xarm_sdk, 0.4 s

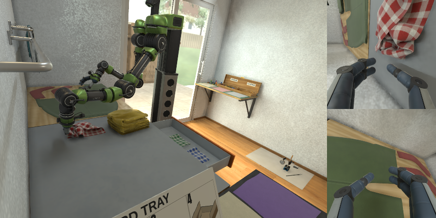R 550 -132 976, 82 -1 -57, 33 -82 47, 32, tips 0 -25 146, 12 24 147, -12 24 147. L 623 423 900, 23 -72 -66, -19 63 -75, 23, tips 0 20 144, 12 -21 146, -12 -20 146. Base. Camera 473 1374 1382, -38 -85 -36, -92 36 12
right.set_servo_cartesian([549.5, -131.6, 976.2, 140.3, -42.0, 50.8])
right.set_gripper_position(215)
right.move_thumb(0.0, -25.2, 145.6)
right.move_index(11.5, 24.0, 146.8)
right.move_middle(-11.5, 23.7, 146.7)
left.set_servo_cartesian([623.0, 423.4, 900.4, -131.2, 0.6, -162.7])
left.set_gripper_position(158)
left.move_thumb(0.0, 20.2, 144.1)
left.move_index(11.5, -20.7, 145.7)
left.move_middle(-11.5, -20.1, 145.8)
base.move(0.0, 0.0, 0.0)

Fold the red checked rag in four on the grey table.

right.set_servo_cartesian([549.6, -131.7, 976.0, 140.4, -42.0, 50.7])
right.set_gripper_position(213)
right.move_thumb(0.0, -25.3, 145.6)
right.move_index(11.5, 24.2, 146.8)
right.move_middle(-11.5, 23.8, 146.6)
left.set_servo_cartesian([631.7, 412.5, 897.3, -133.6, 0.4, -175.8])
left.set_gripper_position(202)
left.move_thumb(0.0, 24.0, 144.9)
left.move_index(11.5, -23.2, 146.4)
left.move_middle(-11.5, -22.9, 146.4)
base.move(0.1, 0.0, 0.0)
